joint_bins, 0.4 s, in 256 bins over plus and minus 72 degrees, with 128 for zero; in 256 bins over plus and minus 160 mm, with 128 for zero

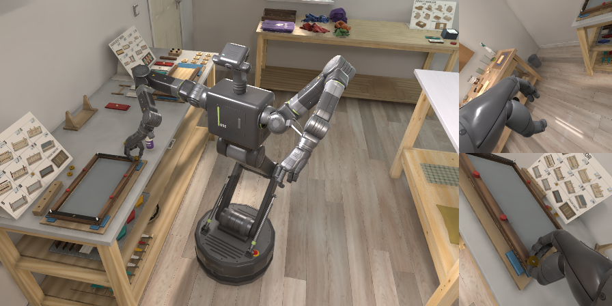R joints -31 99 20 138 47 -81 103, 348 -382 58, 1 0 -100, 74 -67 0, 17, tips 16 31 124, 24 62 125, 6 64 125, -10 41 57, -22 41 51. L joints 22 147 -27 120 -20 37 146, 331 394 271, 0 0 -100, -95 30 0, 46, tips 15 -16 124, 24 -77 125, 6 -77 125, -10 -40 66, -22 -39 60. Torso joints 296. Base. Camera 1235 688 1119, -68 -40 -62, -52 85 1

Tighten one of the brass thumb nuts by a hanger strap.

103 163 148 111 170 110 200 5 127 127 128 128 128 128 128 129 129 128 128 128 128 128 128 128 128 128 128 128 128 128 122 128 128 128 128 128 128 128 128 128 128 128 128 128 128 128 128 128 128 128
